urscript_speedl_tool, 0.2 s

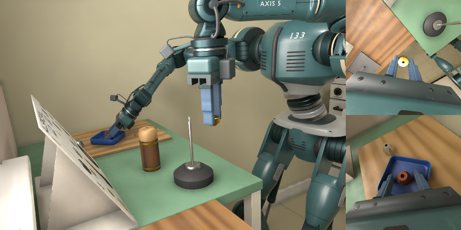R -293 365 1099, -73 67 -13, -16 1 99, 54. L 66 162 561, -1 100 1, 49 0 87, 26. Base. Camera 1247, -2 26 96, 100 9 0

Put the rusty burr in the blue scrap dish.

speedl(in_tool([0.043, -0.001, -0.037, 0.00, 0.00, 0.00]), a=5) # right
rq_move(129) # right
speedl(in_tool([0.000, 0.000, 0.000, 0.00, 0.00, 0.00]), a=5) # left
rq_move(228) # left
set_base([0.000, 0.000, 0.00])
